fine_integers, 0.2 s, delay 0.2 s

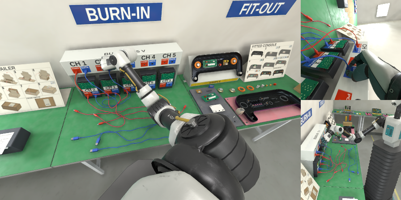R 655 -373 243, 62 -35 -70, 53 84 5, 1, tips 18 37 124, 17 60 125, 7 45 63, -10 43 56, -22 42 51. Base. Head -49 49. Camera 51 -59 688, 42 -50 -76, -75 -66 2
65525,-37269,24292,6787,22536,-2159,91,1822,3656,12384,1680,6013,12539,668,4480,6256,-1007,4271,5594,-2199,4183,5094,0,0,0,-8509,8485

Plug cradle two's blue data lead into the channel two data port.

65154,-37185,24435,6827,22426,-2252,853,1763,3061,12376,1602,6549,12485,664,4484,6250,-1057,4217,5641,-2162,4189,5110,17,-18,-5,-8505,8485
